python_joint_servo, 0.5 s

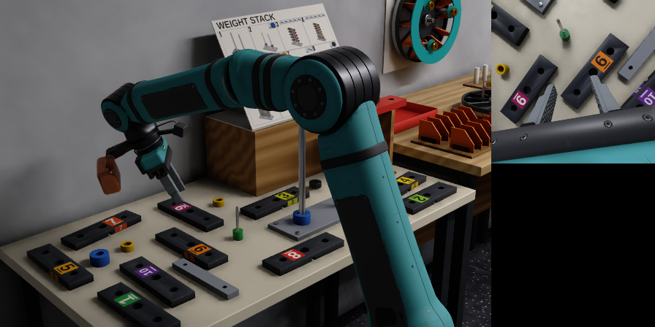R joints -9 17 90 -19 90 -42, 758 33 126, -24 -36 -90, -81 59 -2, 53. Camera -451 761 719, 75 -57 -35, -61 -79 -3
arm.servo_j([-0.152, 0.301, 1.578, -0.330, 1.571, -0.736])
arm.gripper.move(0.053)

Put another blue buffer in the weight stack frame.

arm.servo_j([-0.359, 0.386, 1.509, -0.364, 1.527, -0.861])
